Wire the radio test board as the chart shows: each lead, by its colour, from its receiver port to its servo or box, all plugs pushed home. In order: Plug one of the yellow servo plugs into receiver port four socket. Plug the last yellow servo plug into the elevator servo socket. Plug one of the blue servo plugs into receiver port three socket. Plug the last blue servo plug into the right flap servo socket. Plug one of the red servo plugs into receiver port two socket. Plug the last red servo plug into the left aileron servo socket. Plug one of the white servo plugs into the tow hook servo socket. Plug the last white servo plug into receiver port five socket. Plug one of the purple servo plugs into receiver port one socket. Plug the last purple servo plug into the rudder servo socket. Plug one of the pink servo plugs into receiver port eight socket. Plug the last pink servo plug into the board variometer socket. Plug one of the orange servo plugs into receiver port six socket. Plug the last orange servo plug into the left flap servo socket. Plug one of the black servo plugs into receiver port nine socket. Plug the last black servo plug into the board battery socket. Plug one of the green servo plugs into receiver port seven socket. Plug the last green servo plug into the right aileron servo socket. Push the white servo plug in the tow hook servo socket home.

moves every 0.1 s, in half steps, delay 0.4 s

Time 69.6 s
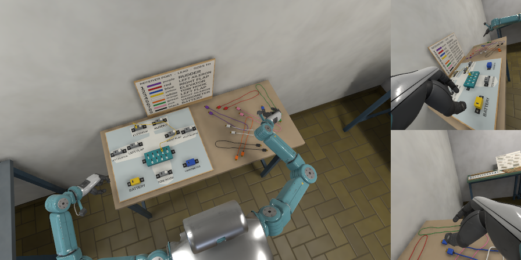C564 R603800425486558581599499517020t515522624i516570625m506544575e630793330 L399778316530595506465517408015t515474624i515432625m507456574e390769230

R494608499500504500500
R494602499e491532492
R496586500500502500500e492526495
R498568499500502500500e490524496
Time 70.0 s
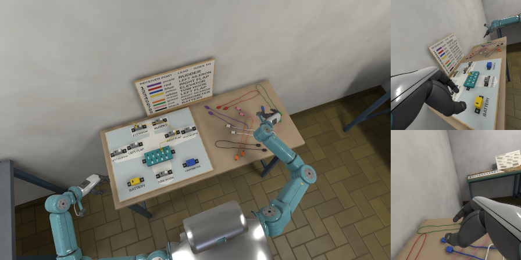C564 R603809425487558581599500516020t515522624i516570625m506544575e630796329 L399778315530595506465517408015t515474624i515432625m507456574e390769230

R500540500e494514499
hold
hold
hold
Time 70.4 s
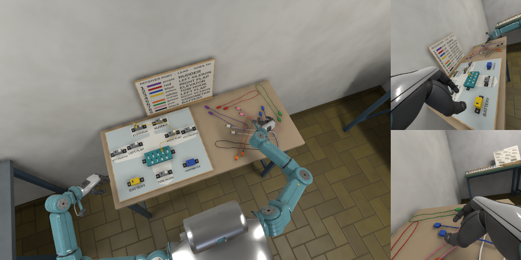C564 R602828425489557581599499514020t515522624i516570625m506544575e628802327 L399778315530595506465517408015t515474624i515432625m507456574e390769230

hold
R497502520
R495508539
R492514542500498500500
R494518536
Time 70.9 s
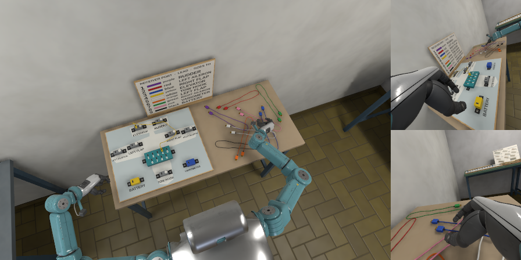C564 R602829425489558581599499514020t515522624i516570625m506544575e628803327 L399778315530595506465517408015t515474624i515432625m507456574e390769230

R497520524
R497522517
R498520511
R499518506
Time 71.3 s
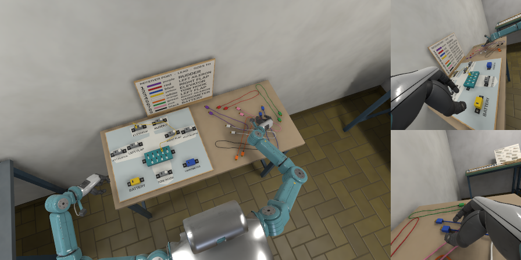C564 R601831432488558581599500514020t515522624i516570625m506544575e623805330 L399778316530595506465517408015t515474624i515432625m507456574e390769230

hold
R500508500
hold
Rt498501500i499501500
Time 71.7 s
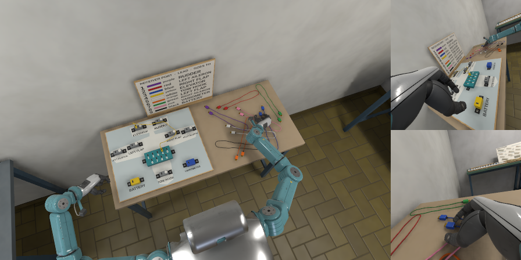C564 R600836436488557581599500515020t515522624i516570625m506544575e619807332 L399778315530595506465517408015t515474624i515432625m507456574e390769230

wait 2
Rt498505500i499496500
Rt499505500
Ri500495500
Rt499505500i500494500
Rt499504500i500494500
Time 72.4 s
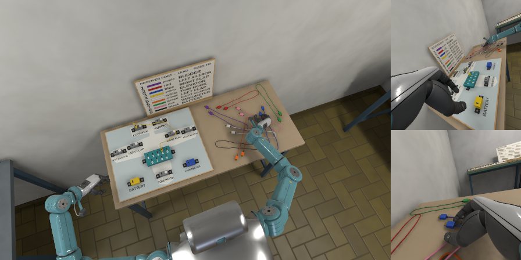C564 R600836436488557581599500515019t516523624i516571625m506544575e619807332 L399778315530595506465517408015t515474624i515432625m507456574e390769230

Rt499504500i500493500
Rt499504500i500492499
Rt499504500i500492499
Rt498505500i500492499
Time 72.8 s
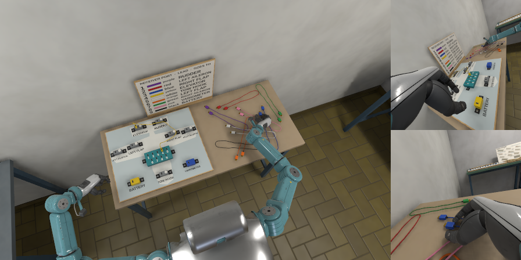C564 R601836436488557581599499515012t516528625i516567626m506544575e619807332 L399778315530595506465517408015t515474624i515432625m507456574e390769230

Rt498505500i500494500
Rt499505498i501495498m500500499
Rt499509496i501490496m500500497
Rt500514495i502486494
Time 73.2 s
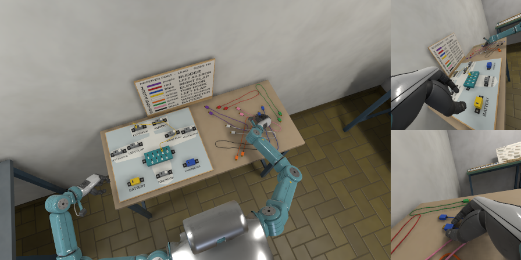C564 R600836436488557581599499515006t517532625i516560626m506544575e619807332 L399778315530595506465517408015t515474624i515432625m507456574e390769230

Ri502487495m500500497
Rm500500497
Rt500513496m500500497
hold
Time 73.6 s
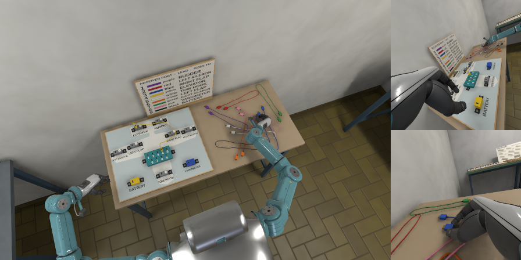C564 R600836436488557581599499515004t517533624i516559625m506544573e619807332 L399778315530595506465517408015t515474624i515432625m507456574e390769230

Rm500500497
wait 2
R500484500m500500497
R501458498499500502500
R503428495503500502500t500511497i501490497m500500497e521472501
R504414490508500503500t500507498i501493498m500500497e523468500
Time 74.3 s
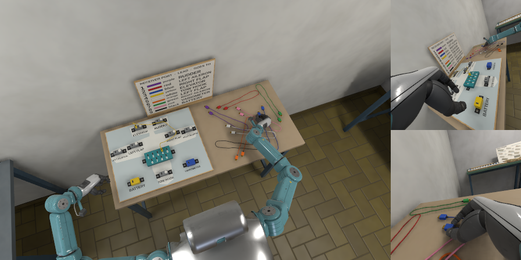C564 R600836436488557581599499515003t517533624i516559625m506544568e619807332 L399778315530595506465517408015t515474624i515432625m507456574e390769230

R505406489512498503500t500505499i501495499m500501499e526468495
R506400487513498506500i501494498e528468494
R508396484513500506500m500500501e525468494
R508398484514500504500m500500501e522470495
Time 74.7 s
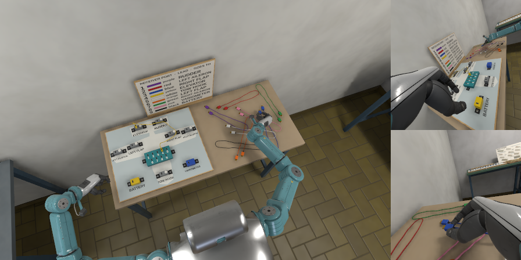C564 R601825435488556582599500515004t516533624i516559625m506544565e622802332 L399778315530595506465517408015t515474624i515432625m507456574e390769230

R508398484514500504500e519470496
R509400482516498505500
R510398480516498505500
R510400480516500505500
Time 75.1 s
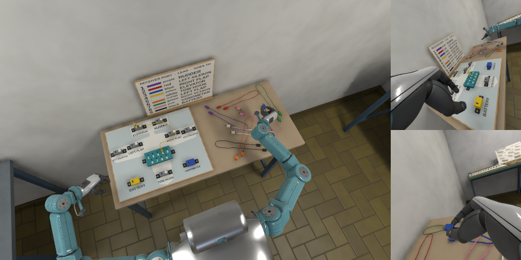C564 R602803432485547587599502515005t516532625i516559625m507545564e628796331 L399778315530595506465517408015t515474624i515432625m507456574e390769230

R510398480516500505500
R510400480516500505500e510470499
R508400479517498503500
R509400478518498504500
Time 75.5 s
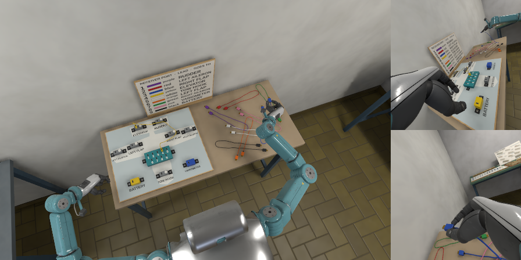C564 R604781428483536592599504517005t516532625i516559625m507545564e631790330 L399778315530595506465517408015t515474624i515432625m507456574e390769230

R511400479517500506500
R511400479517500506500
R509400478517498506500t501507498m500500501e494474510
R510400476517498506500e495472508
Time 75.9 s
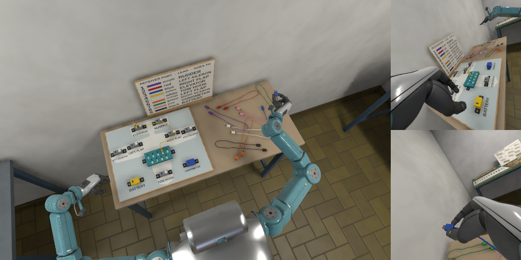C564 R605759424482524595598505518005t516532625i516559625m507545564e632784330 L399778315530595506465517408015t515474624i515432625m507456574e390769230

R512400477518500504500e491472511
R510402476520500505500e487472513
R510402476520500505500
R511402474520498505500
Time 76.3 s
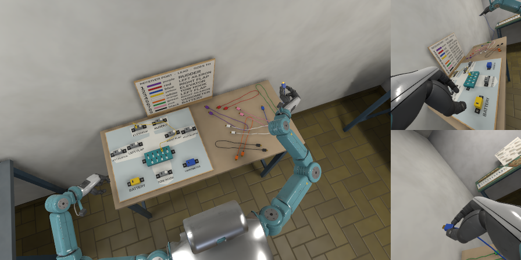C564 R608736419480511597598507519005t516532624i516559625m507545565e631779332 L399778315530595506465517408015t515474624i515432625m507456574e390769230

R513402475522498507500
R511400474522500507500m500500499e479466515
R511402474522500507500t501507498i501493498e477460514
R512404472524498508500t501509498i501491498e479460511
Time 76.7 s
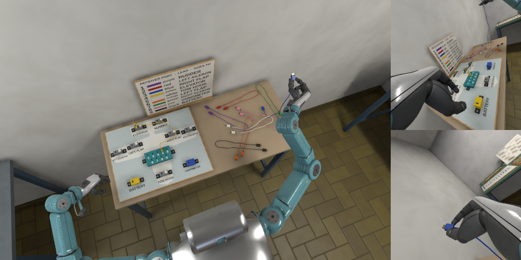C564 R610714414479497598598508521004t516533624i516559625m507545565e627773336 L399778316530595506465517408015t515474624i515432625m507456574e390769230

R514404471525498509500t501507498i501493498m500500499e478458510
R515404469525500509500t501508498i501491498e480458506
R515406469528500508500t501509497i501490496m500500499
R516412467531498510500t501511497i502489496
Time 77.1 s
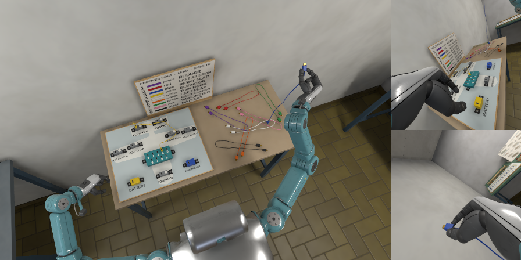C564 R612692408479480596597509523004t516533624i516559625m507545564e622765339 L399778316530595506465517408015t515474624i515432625m507456574e390769230

R516432467535498512500t501512496i502488495
R515460469536498511500t501513496i502488496
R513514480534500510500
R510556487528500508500t501509498i501492498m500501499e541572488
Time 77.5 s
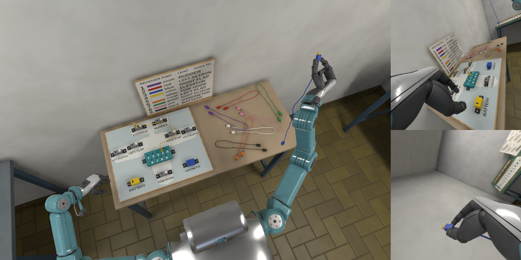C564 R616671401480461590596510526004t517533624i516559625m507545564e618757340 L399778315530595506465517408015t515474624i515432625m507456574e390769230

R503548495516498505500t501507498i501493498e532552487
Rt501509497i501491497e510516495
Rt501507498i501492498
Rt500505498i501494498m500499501
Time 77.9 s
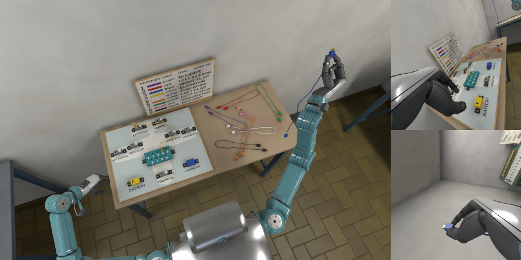C564 R618667395483438577595510529004t517533624i516559625m507545563e622765339 L399778315530595506465517408015t515474624i515432625m507456574e390769230

hold
Rt500505499m500499502
hold
hold
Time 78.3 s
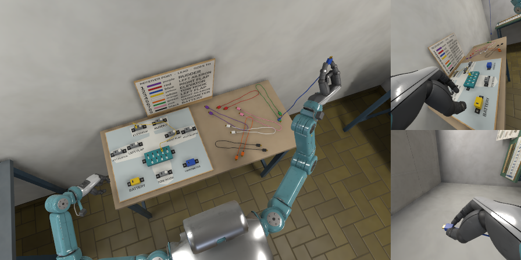C564 R618670394483435574595510531005t517533624i516560626m507546563e623767339 L399778315530595506465517408015t515474624i515432625m507456574e390769230

hold
hold
hold
hold
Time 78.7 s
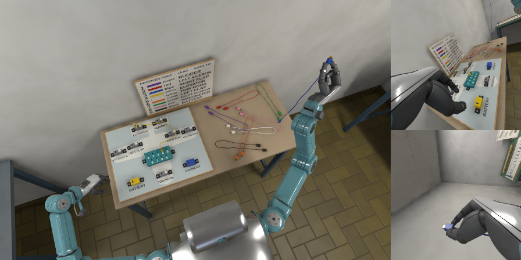C564 R619671394483435574595510531005t517532624i516559625m507544564e623767339 L399778315530595506465517408015t515474624i515432625m507456574e390769230

hold
hold
hold
hold
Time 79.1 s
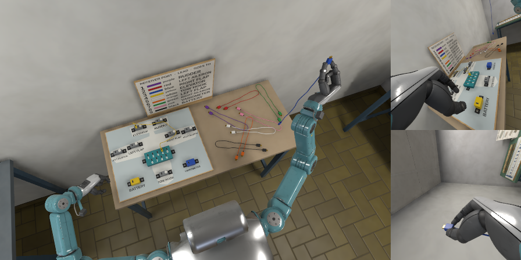C564 R619671395483435574595510531005t517532624i516559625m507544564e623767339 L399778315530595506465517408015t515474624i515432625m507456574e390769230

hold
hold
hold
hold
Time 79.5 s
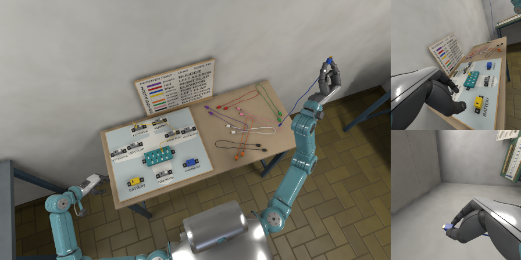C564 R619671395483435574595510531005t517532624i516559625m507544564e623767339 L399778315530595506465517408015t515474624i515432625m507456574e390769230

hold
hold
hold
hold
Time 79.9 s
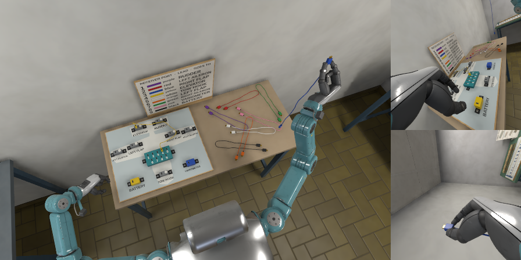C564 R619671395483435574595510531005t517532624i516559625m507544564e623767339 L399778315530595506465517408015t515474624i515432625m507456574e390769230

hold
hold
hold
hold
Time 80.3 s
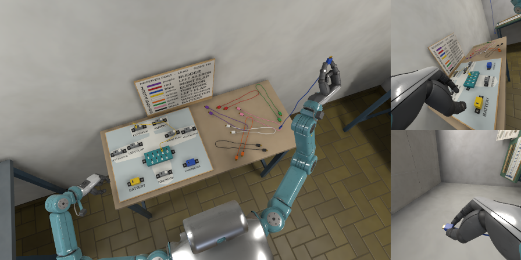C564 R619671395483435574595510531005t517532624i516559625m507544564e623767339 L399778315530595506465517408015t515474624i515432625m507456574e390769230

hold
hold
hold
hold
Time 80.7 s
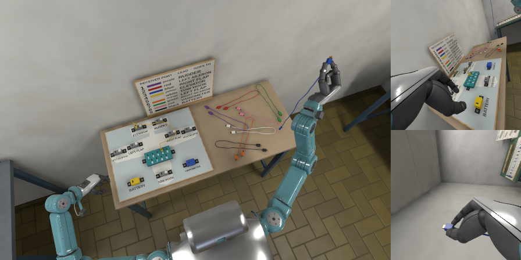C564 R619671395483435574595510531005t517532624i516559625m507544564e623767339 L399778315530595506465517408015t515474624i515432625m507456574e390769230

hold
hold
hold
hold
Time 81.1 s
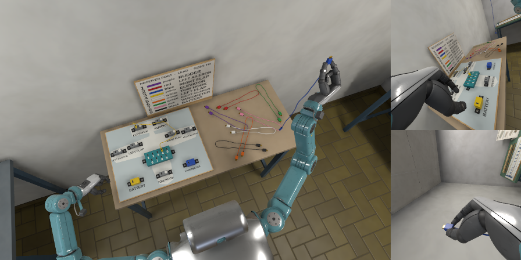C564 R619671395483435574595510531005t517532624i516559625m507544564e623767339 L399778315530595506465517408015t515474624i515432625m507456574e390769230

hold
hold
hold
hold
